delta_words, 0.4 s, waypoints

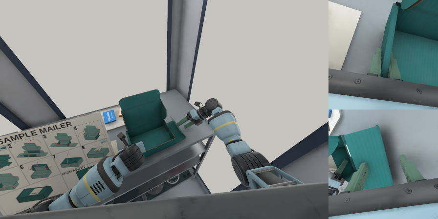R 113 546 464, -72 69 -3, 65 69 33, 66. L -175 563 325, -29 73 62, 90 -2 44, 10. Base. Head -5 42. Camera 599, 0 67 74, 100 0 0

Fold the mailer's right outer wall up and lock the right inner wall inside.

R left 12 down 8 away 2 ccw 1 close 20 L down 8 near 2 tipaway 1 tipleft 1 close 1 B500500500
